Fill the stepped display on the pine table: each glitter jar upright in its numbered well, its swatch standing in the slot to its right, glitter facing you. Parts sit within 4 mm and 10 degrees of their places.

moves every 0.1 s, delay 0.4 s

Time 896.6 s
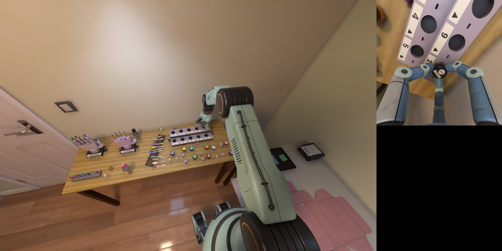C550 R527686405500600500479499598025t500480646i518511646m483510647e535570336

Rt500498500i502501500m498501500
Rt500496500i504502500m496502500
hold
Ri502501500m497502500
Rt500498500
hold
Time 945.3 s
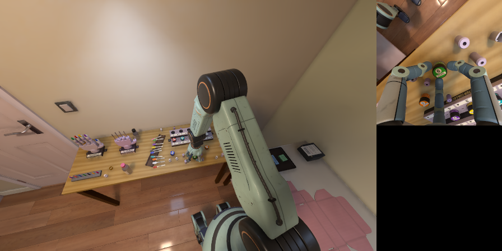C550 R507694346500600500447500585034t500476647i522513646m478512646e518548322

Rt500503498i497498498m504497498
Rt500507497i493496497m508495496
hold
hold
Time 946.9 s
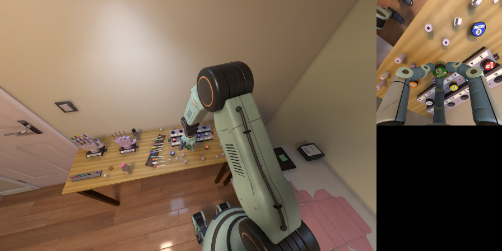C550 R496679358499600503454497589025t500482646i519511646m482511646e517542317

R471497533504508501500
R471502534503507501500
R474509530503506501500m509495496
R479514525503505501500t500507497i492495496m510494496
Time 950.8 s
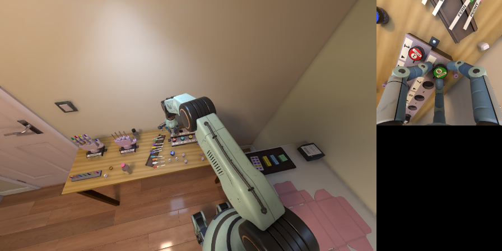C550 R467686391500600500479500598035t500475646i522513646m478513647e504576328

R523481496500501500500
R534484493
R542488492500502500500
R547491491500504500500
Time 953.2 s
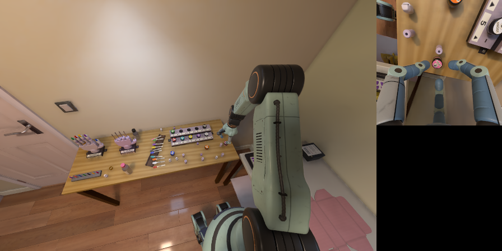C550 R563683373500600500505500600042t500471646i525514646m475514647e554547326

hold
R500506500
R500513501
R500519501
R499522500
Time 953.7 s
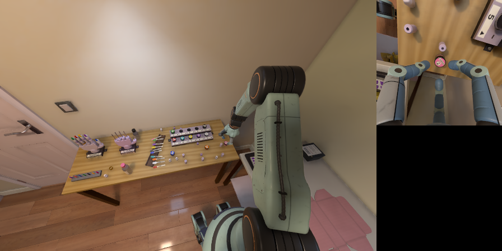C550 R564683373500600500505500600042t500471646i525514646m475514647e554547327

R499519500
R500512500
R500506500
hold
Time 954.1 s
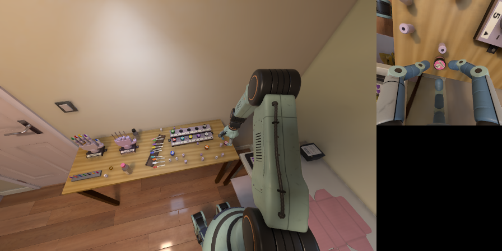C550 R564690373500600500505500600042t500471646i525514646m475514647e555553330

R500500500
Rt500505500i496498500m505498500
hold
Rt500505500m505497500
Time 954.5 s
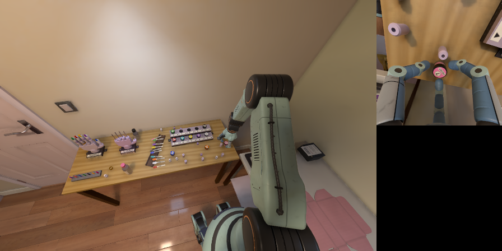C550 R564694373500600500505500600042t500471646i525514646m475514647e555556331

Rt500505500i496498500m505497500
Rt500505500i496498500m505497500
Rt500505500m505497500
Rt500500501i499499500m501499499
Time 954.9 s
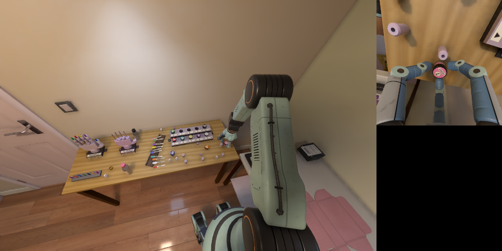C550 R564694373500600500505500600033t500476646i522513646m479512647e555556331

Rt500503498i496498498m505497497
Rt500506497i492495496m509495495
Rt500509496i489494495m512493495
Rm511494495
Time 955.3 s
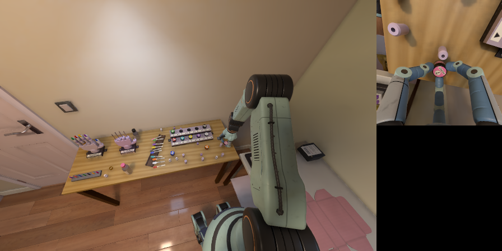C550 R564694373500600500505500600027t500479647i520512647m482510647e555556331

hold
Rm510494495
hold
hold
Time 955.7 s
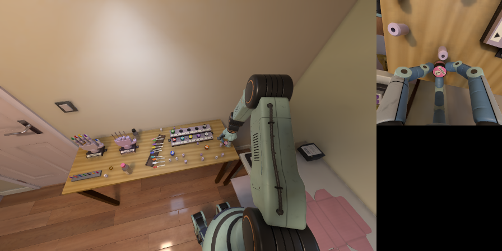C550 R564694373500600500505500600025t500480646i519511646m484510646e555556331

R500496501
R499490503
R495483509
R488478516500499500500
R479475522501498500500
R471475524502497500500
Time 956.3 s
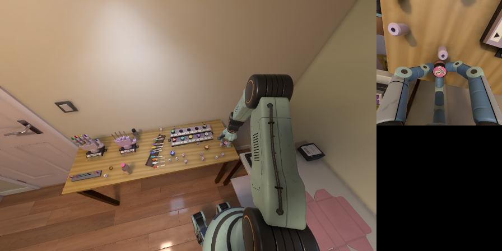C550 R564693373500600500505500600024t500480646i519511646m484510646e555554331

R465477523502496500500
R461478521502495501500
R459480518502495501500
R457482517503495500500
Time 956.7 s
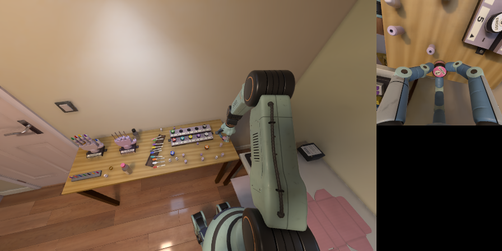C550 R557683381500600501503499600024t500480646i519511646m484510646e549550329

R456485516503495500500
R454487514503496501500
R453492512503496501500
R452497510503495501500
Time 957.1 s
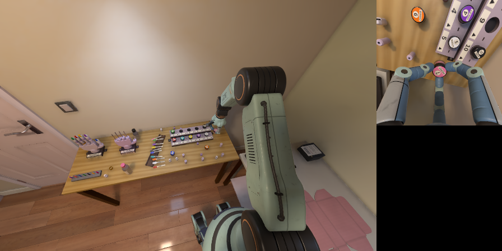C550 R540674389499600504496496600024t500480646i519511646m484510646e540548327

R452503507502495501500
R451507504502495500500
R451512501503495500500
R453514499503496501500
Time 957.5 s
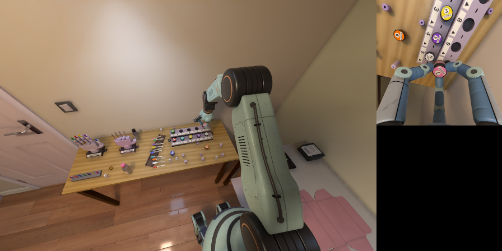C550 R520670395499600508489492599024t500480646i519511646m484510646e531549326

R456515498502497501500
R460514498502497501500
R471512498
R482508499
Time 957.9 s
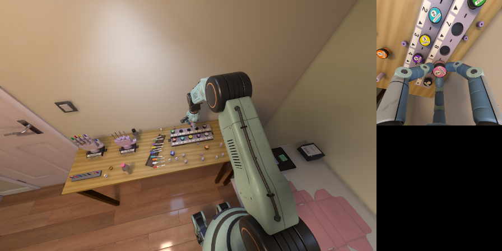C550 R498673396498599512482488598024t500480646i519511646m484510646e520555327

R492504500500500500500
R498501500
hold
hold
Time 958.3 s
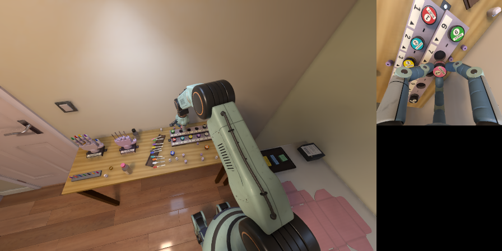C550 R484679395497599514479486597024t500480646i519511646m484510646e513560327

R500503499
R500506499500501500500
R500508499
R501508499m509493495
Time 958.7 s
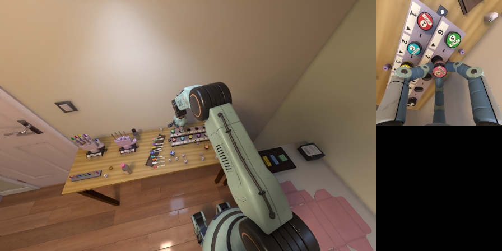C550 R482679395497599514479486597024t500480646i519511646m484510646e513561327

R501506498
R500504498
R500503499499500500500
R500503500497500500500
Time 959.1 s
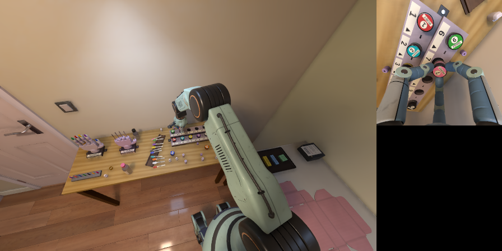C550 R482682394497599513480486597024t500480646i519511646m484510646e513563327

R500504502495500499500
R500504502493500498500
R500503503492500498500
R500503503493500499500
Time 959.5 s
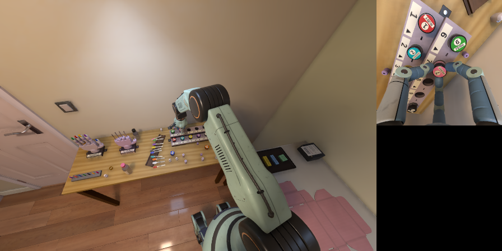C550 R482684394497599512480488597024t500480646i518511646m483509646e512564328

hold
R500500500499500500500
hold
hold
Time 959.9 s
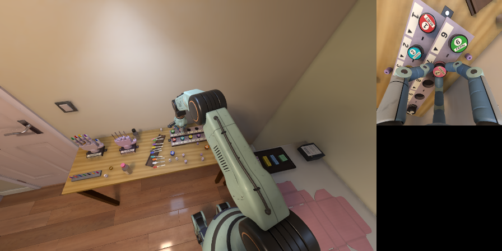C550 R482685395500600501479499598024t500480646i518511646m483509646e512572330

Rt500507497i493495497m507496497
Rt500502499i498498499m503499499
Rt500499500i501501500m499500500
Rt500497500i503502500m497501500
Rt500496500i503502500m497501500
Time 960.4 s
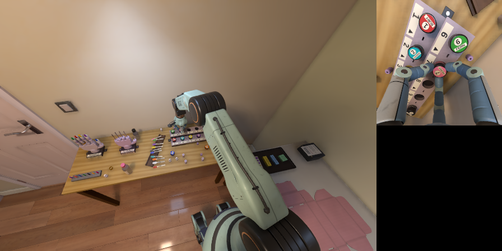C550 R482685395500600500479500598024t500480646i518511646m483509646e512572331

hold
Ri501500500m497502500
Rt500499500
R500499500t500499500
